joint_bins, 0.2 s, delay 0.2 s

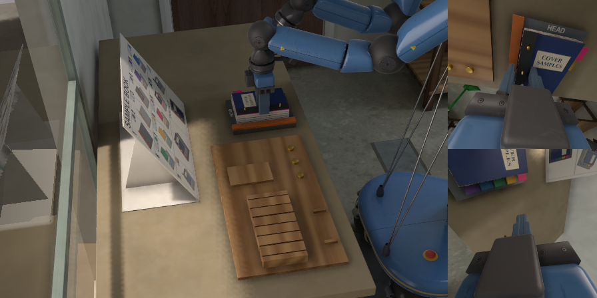R joints -5 7 110 0 -77 -86, 603 -168 109, 64 6 -76, 77 0 64, 0. L joints -21 39 63 0 -102 21, 615 10 66, 0 0 -100, 0 -100 0, 32. Torso joints 658. Base. Camera 877 1413 1109, -8 -76 -64, -99 14 -5

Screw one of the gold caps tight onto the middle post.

128 128 128 128 128 128 0 128 128 137 128 120 130 86 128 128 128 128
